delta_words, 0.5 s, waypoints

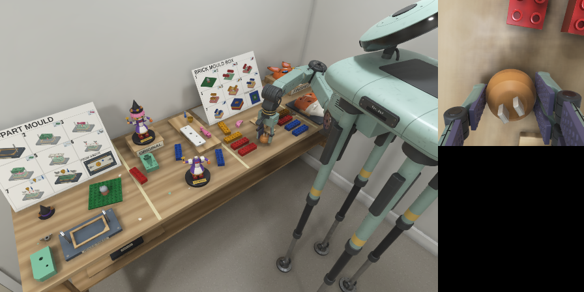R 225 808 957, 0 100 0, -72 0 70, 48. Base. Camera 840, 0 67 74, 100 1 0

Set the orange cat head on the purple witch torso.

R left 8 up 51 near 6 cw 1 close 6 B500500500
